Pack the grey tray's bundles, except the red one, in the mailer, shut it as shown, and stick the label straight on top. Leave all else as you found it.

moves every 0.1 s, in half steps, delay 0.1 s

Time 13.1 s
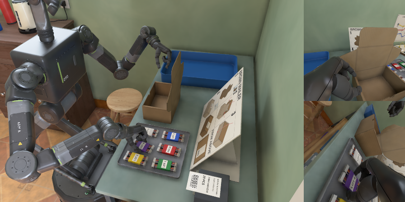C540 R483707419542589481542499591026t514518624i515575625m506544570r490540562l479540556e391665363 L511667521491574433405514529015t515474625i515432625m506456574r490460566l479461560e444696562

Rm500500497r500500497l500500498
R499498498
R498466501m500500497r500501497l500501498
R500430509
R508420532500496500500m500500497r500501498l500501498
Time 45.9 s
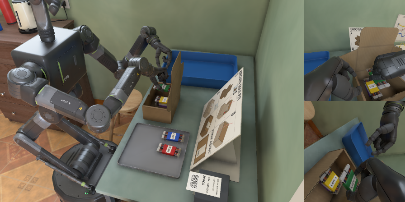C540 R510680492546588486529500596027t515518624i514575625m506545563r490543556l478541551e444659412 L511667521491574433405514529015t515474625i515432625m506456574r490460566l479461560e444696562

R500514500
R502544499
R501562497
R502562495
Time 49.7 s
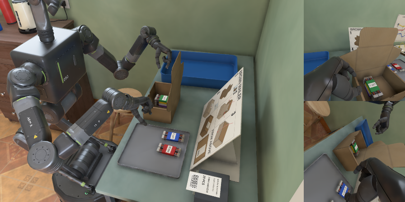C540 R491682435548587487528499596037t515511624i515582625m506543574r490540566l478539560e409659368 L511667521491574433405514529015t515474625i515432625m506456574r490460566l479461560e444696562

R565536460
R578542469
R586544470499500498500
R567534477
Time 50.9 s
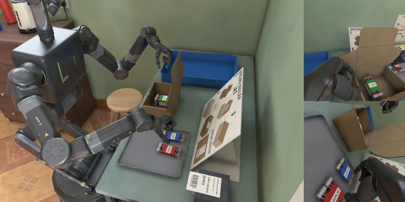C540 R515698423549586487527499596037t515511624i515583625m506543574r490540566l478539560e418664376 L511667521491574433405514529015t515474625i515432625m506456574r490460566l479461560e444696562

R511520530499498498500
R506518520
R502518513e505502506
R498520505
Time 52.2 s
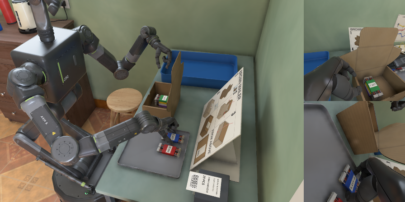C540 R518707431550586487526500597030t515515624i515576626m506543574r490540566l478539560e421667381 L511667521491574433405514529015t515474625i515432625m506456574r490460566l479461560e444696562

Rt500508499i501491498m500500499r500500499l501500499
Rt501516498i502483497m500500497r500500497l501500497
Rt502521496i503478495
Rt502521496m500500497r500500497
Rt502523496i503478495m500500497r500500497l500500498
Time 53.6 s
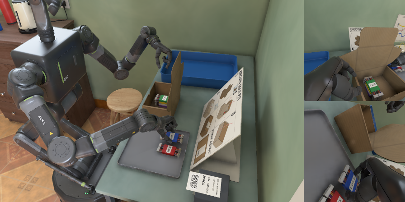C540 R516701426550586487526500597027t515517624i515574625m506544564r491541557l479541552e419664377 L511667521491574433405514529015t515474625i515432625m506456574r490460566l479461560e444696562

R438454516
R430448543499502503500t501520496i503481496r500502499l500501499
R429446559500504504500t501521496i503480495
R435448565
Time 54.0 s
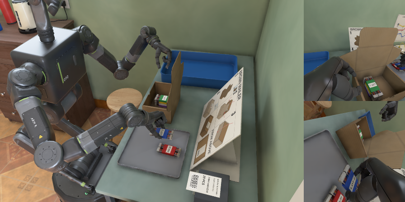C540 R504692428549586486527500596028t515516624i514573625m506545563r490542556l478542551e412662371 L511667521491574433405514529015t515474625i515432625m506456574r490460566l479461560e444696562

R452452572501502502500
R477462577501502502500
R504470586
R524476595
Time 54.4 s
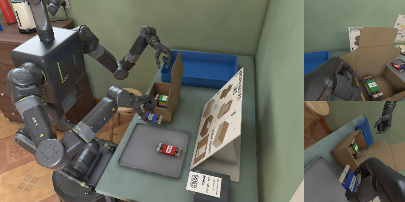C540 R494683443547587486529500596028t515516624i515573625m506545563r490543556l478542551e416661373 L511667521491574433405514529015t515474625i515432625m506456574r490460566l479461560e444696562

R534484602
R536492601
R534498602
R532500601
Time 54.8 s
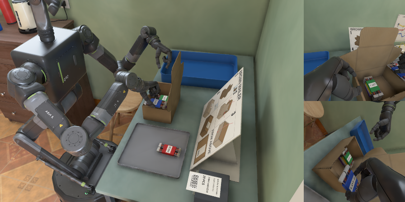C540 R501679465546588486529500596028t515516624i515573625m506545563r490543556l478542551e432660388 L511667521491574433405514529015t515474625i515432625m506456574r490460566l479461560e444696562

R532500602
R534500602
R524500578
R509498536
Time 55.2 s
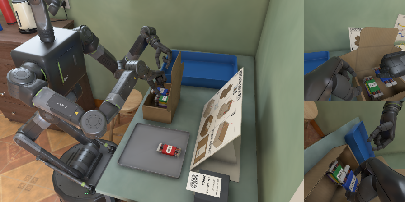C540 R508680488546588485529501596028t515516624i515573625m506545563r490543556l478542551e443659408 L511667521491574433405514529015t515474625i515432625m506456574r490460566l479461560e444696562

hold
hold
hold
hold
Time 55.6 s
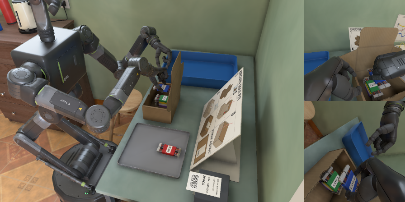C540 R510680492546587486529500596028t515516624i515573625m506545563r490543556l478542551e444659412 L511667521491574433405514529015t515474625i515432625m506456574r490460566l479461560e444696562

R502538499e494514496
R505572497
R504572495
R501548497t500516497i502485497
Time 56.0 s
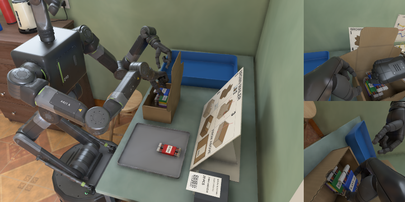C540 R511688492546588486529500596028t515516624i515573625m506545563r490543556l478542551e443662412 L511667521491574433405514529015t515474625i515432625m506456574r490460566l479461560e444696562

R497524499t500506499i501495499
Rt500499500i500501500
Ri500501500
Rt501498500i500501500
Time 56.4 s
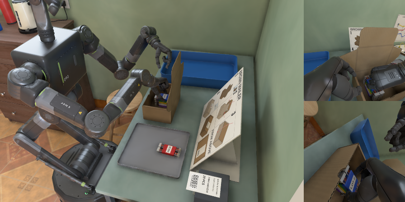C540 R511695492546587486529500596029t515515624i515575625m506545563r490543556l478542551e441665412 L511667521491574433405514529015t515474625i515432625m506456574r490460566l479461560e444696562

Rt500498500i500502500
Rt500495500i500507500m500500502r500499501l500499501
Rm500499506r500499502
Rt500498500r500498506l500499504
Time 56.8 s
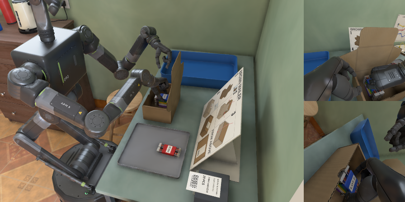C540 R511695492546587486529500596034t515512624i515578625m506545563r490543556l478542551e441666412 L511667521491574433405514529015t515474625i515432625m506456574r490460566l479461560e444696562

Rt500501500m500500506r500499504l501498506
Rm500500506r500497505
Rr500498503l500500503
Rr500499503l500500502
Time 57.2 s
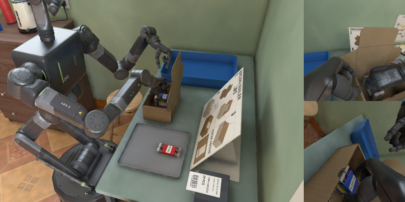C540 R511695492546587486529500596037t515511624i515582625m506544571r490540561l479540556e441665412 L511667521491574433405514529015t515474625i515432625m506456574r490460566l479461560e444696562

Rm500500501l500500502
Rm500500501r500500502l501499502
R496492500r500501502 L498500496
R491462500 L503510489
R489432501t500503500i500497500 L510524479
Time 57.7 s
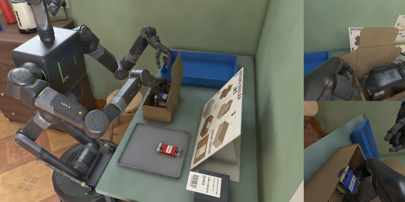C540 R511695492546587486529500596037t515511624i515582625m506544574r490539565l479539559e441665412 L511667521491574433405514529015t515474625i515432625m506456574r490460566l479461560e444696562

R489430501503504501500t500508500i500491500 L510530472
R491442500505508502500t500512500i500488500 L509530473
R495448498508514503500t499511500i500488500 L508528476
R495448496513520503500t500510500i500495500 L508528480
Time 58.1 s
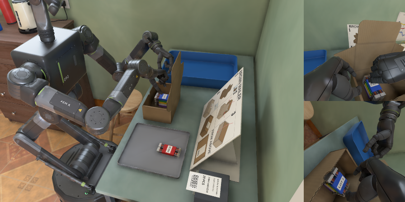C540 R509682492545588486532498595026t515518624i515575625m506544574r490540566l479539560e444660411 L514674516490574433405514529015t515474625i515432625m506456574r490460566l479461560e442698559

R497448495515524503500t500502500i500495500 L505528484
R501450493517528502500t500503500i500496500 L501526488
R501458493517530502500t500501500i500497500 L500524496
R501462493515530503500t500509498i501491498m500500498r500500499l500500499 L499524498
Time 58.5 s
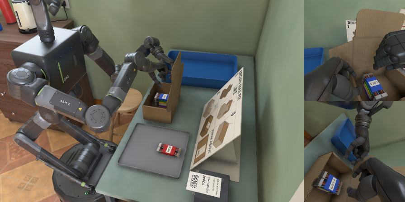C540 R509671492541590488548489587015t515525624i515567626m506544574r490540566l479539560e445658412 L515680513490574433405514529015t515474625i515432625m506456574r490460566l479461560e439700557

R501462493516526505500t500501500i500499500m499500500r499500500l500500501 L497524499
R499462494515526503500t501507498i501493498m500500499r500500499l500500499 L497522499e486506491
R499462494515526503500t500498501i499503501m500500501r500500501l500500501
R501462493517528502500 L498510496
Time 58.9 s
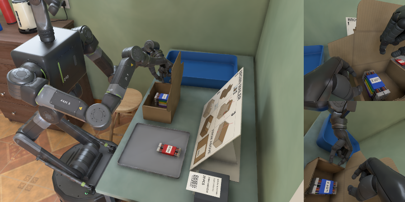C540 R509663490536593491566482573008t515530624i516563625m506543574r490540566l479539560e446657414 L516685513491573433405514528015t518474625i515432625m506456574r490460566l479461560e436702556

R503464492517528502500i499504501 Lt496502500
R503464492515526503500 Lt495502500
R503462492515526503500e509482509 Lt494502500
R501464493515526503500e510472502 Lt493502500
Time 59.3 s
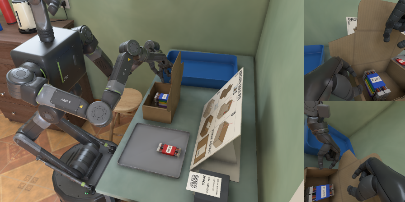C540 R510656489532595496579475556010t515529624i515565625m506544574r490540566l479539560e447656417 L516685513491573433405514528014t519474624i515432625m506456574r490460566l479461560e436702556

R501464493515526503500e511466499 Lt492503500
R502464490515528503500e511470503 Lt491503500
R502464490516528505500e510470506 Lt491503500
R501462493516526505500e509462500 Lt490503500
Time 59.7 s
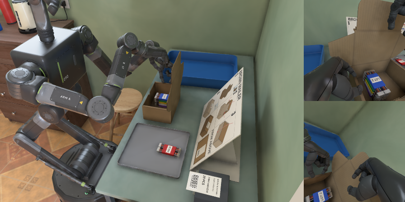C540 R510648488529596501589472535010t515529624i515565625m506544574r490540566l479539560e449650417 L516685513491573433405514528015t518474624i515432625m506456574r490460566l479461560e436702556

R501462493515526503500e509456495 Lt490503500
R501464493515526503500e509454495 Lt490503500
R503464492515526503500e507454496 Lt489503500
R502462490517528502500e505452497
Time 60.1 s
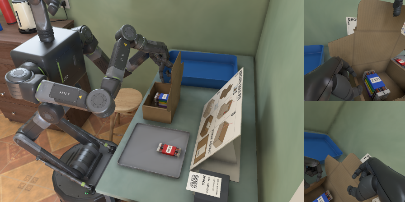C540 R510640487527596507595472513010t515529624i515565625m506544574r490540566l479539560e451641416 L515685513491573433405514528015t518474624i515432625m506456574r490460566l479461560e436702556

R502462490518530504500e504446494 Lt489503500
R506458490519532506500e503438496 Lt488503500
R511460487516530505500e501442502
R518468486515524503500e498452496
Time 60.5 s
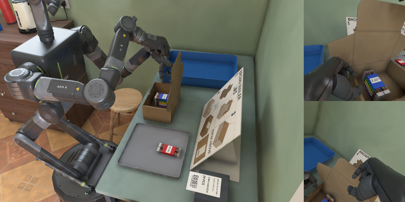C540 R511632486526595514596475488010t515529624i515565625m506544574r490540566l479539560e451630415 L515685513491573433405514528015t517474624i515432625m506456574r490460566l479461560e437702556

R525478487510516502500e497460495 Lt488504499
R533486485507512501500e499476503 Lt487504499
R551492481
R563498479
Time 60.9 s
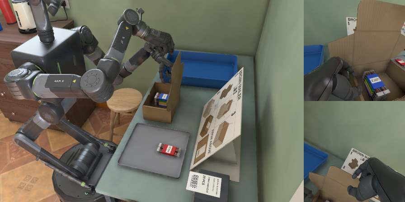C540 R516627483527595518594479472010t515529624i515565625m506544574r490540566l479539560e451621415 L515685513491573433405514528015t516474624i515432625m506456574r490460566l479461560e437702556

R542502485
R515500494 Lt487504500
hold
hold
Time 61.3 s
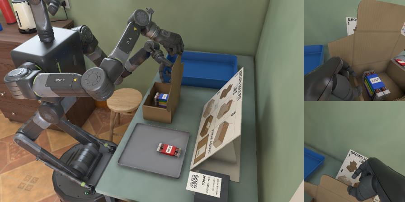C540 R525627480527595519594479472010t515529624i515565625m506544574r490540566l479539560e452621417 L516685513491573433405514528015t516474624i515432625m506456574r490460566l479461560e437702556

hold
hold
R501500497
Lt486505499
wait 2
R500516500 L498510496
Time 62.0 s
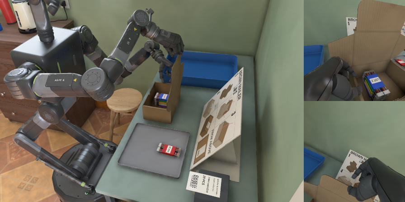C540 R525627480527594519594479472010t515529624i515565625m506544574r490540566l479539560e451621417 L515685513491573433405514528015t516474624i515432625m506456574r490460566l479461560e437702556

R498534501 L498508496
R497544499
R499538498
R499522498
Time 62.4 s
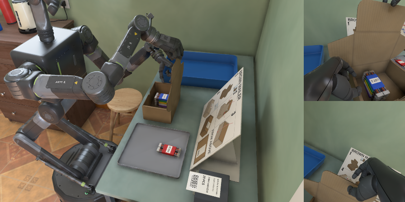C540 R525633481527594519594479472010t515529624i515565625m506544574r490540566l479539560e452625416 L516684513491573433405514528016t514475624i515432625m506456574r490460566l479461560e437702556

hold
hold
Rt500504500i500497500 Lt488504499
Rt500506500i501495500
hold
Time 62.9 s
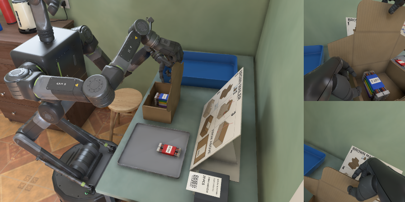C540 R525636480527594519594479472008t515530625i515564625m506544574r490540566l479539560e451627415 L516684513491573433405514528016t514475624i515432625m506456574r490460566l479461560e437702556

Rt500505500i501495500 Lt489504499
Rt500505500i500495500
Ri500495500
Rt500505500i500495500
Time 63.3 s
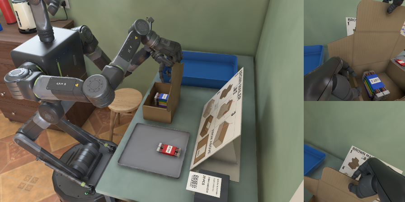C540 R525636480527594519594479472000t515537625i516557626m506544574r490540566l479539560e451627415 L516685512491573433405514528016t514475624i515432625m506456574r490460566l479461560e437702556

Rt500505500i501495500
Rt500505500i501495500
Rt501512495i502487495m500500499r500500499l500500498 Lt490504500
Rt503524488i505475487m500500497r500500497
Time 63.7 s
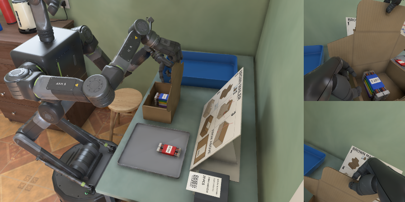C540 R525636480527594519594479472000t515540625i516555626m506544574r490540566l479539560e451627415 L515685512491573433405514528016t514475624i515432625m506456574r490460566l479461560e437702556

Rt504533481i507467479l501500497
Ri507469481m500500497r500500497l501501497
R499498498i507468481m500500497r500500497 Lt491504500
Rt504532483m500500497r500500497l501500498
Rm500500497r500500497l500500498
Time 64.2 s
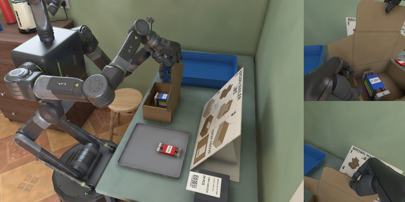C540 R525637481527594519594479472000t515542624i516553625m506544570r490540562l479540556e451627415 L516685513491573433405514528016t514475624i515432625m506456574r490460566l479461560e437702556

R498496496
Rm500500497r500500497l500500498 Lt492504501
hold
Rm500500497r500501498l500501498
hold
R497498499498500492500
R495502498493500479500m500501498r499501499l500501499e496506484
